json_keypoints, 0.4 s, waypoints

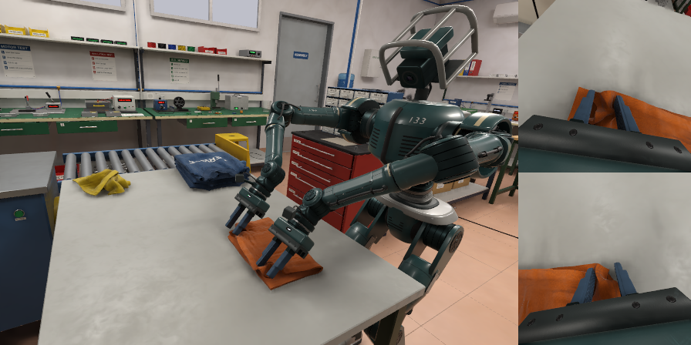R 628 -132 824, 65 3 -76, 7 -100 1, 35. L 635 75 824, 72 5 -70, 6 -100 0, 36. Base. Camera 971 560 1274, -49 -81 -33, -86 50 6
{"right": {"points": [549.5, -136.6, 914.6, 625.8, -104.9, 823.4, 629.7, -160.0, 824.2]}, "left": {"points": [549.3, 70.0, 907.1, 637.0, 47.5, 823.5, 633.6, 103.4, 823.7]}, "base": [0.0, 0.0, 0.000]}

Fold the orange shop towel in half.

{"right": {"points": [550.1, -142.6, 914.1, 624.9, -104.7, 822.3, 630.3, -169.8, 823.0]}, "left": {"points": [549.2, 76.9, 906.7, 637.2, 48.9, 823.2, 633.1, 114.8, 823.0]}, "base": [0.5, -0.9, 0.000]}
